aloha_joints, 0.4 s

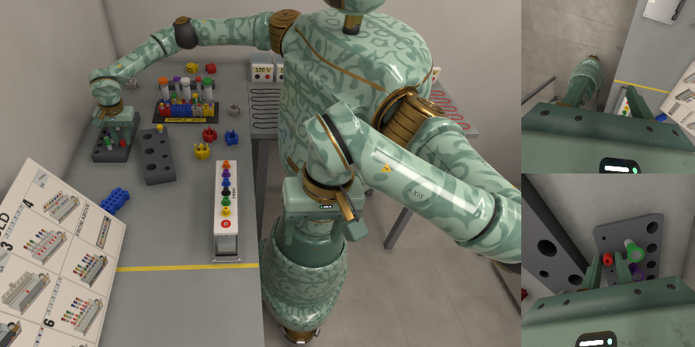R joints 83 47 -95 64 -116 88 -73, 549 -395 48, 0 1 -100, 90 -44 -1, 25. L joints 117 70 -86 117 163 -140 -11, 362 332 328, -1 0 -100, 90 -43 -1, 68. Torso joints 402. Base. Camera 619 559 805, -38 -59 -72, -87 50 5
[2.040, 1.215, -1.504, 2.045, 2.846, -2.435, -0.194, 0.62, 1.448, 0.825, -1.662, 1.114, -2.026, 1.544, -1.275, 0.23, 0.402, 0.000, 0.000, 0.000]

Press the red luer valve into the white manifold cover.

[2.040, 1.215, -1.503, 2.045, 2.846, -2.435, -0.194, 0.62, 1.452, 0.825, -1.663, 1.114, -2.026, 1.548, -1.277, 0.00, 0.402, 0.000, 0.000, 0.000]
